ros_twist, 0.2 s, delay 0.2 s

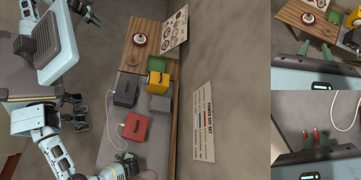R 384 -544 815, -24 18 -95, 57 82 1, 22. L 438 418 1089, 70 -14 -70, -20 -98 0, 45. Base. Camera 378 -464 1912, 20 34 -92, 96 -27 11

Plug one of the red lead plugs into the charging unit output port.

right_twist: {linear: {x: 0.001, y: 0.000, z: -0.002}, angular: {x: -0.01, y: 0.00, z: 0.04}}
right_gripper: {position: 0.000}
left_twist: {linear: {x: 0.000, y: 0.000, z: 0.000}, angular: {x: 0.00, y: 0.00, z: 0.00}}
left_gripper: {position: 0.045}
cmd_vel: {linear: {x: 0.000, y: 0.000}, angular: {z: 0.00}}
